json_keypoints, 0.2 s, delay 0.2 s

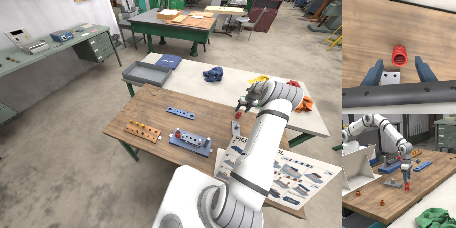R 743 -73 81, -1 0 -100, 31 -95 0, 62. Base. Camera -8 182 766, 56 26 -79, 42 -91 0
{"arm": {"points": [744.5, -73.5, 201.2, 730.9, -34.3, 81.3, 755.9, -112.4, 81.0]}, "base": [0.0, 0.0, 0.000]}

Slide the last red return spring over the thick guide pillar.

{"arm": {"points": [742.8, -73.5, 195.4, 729.2, -34.3, 75.6, 754.2, -112.4, 75.3]}, "base": [0.1, 0.0, 0.000]}
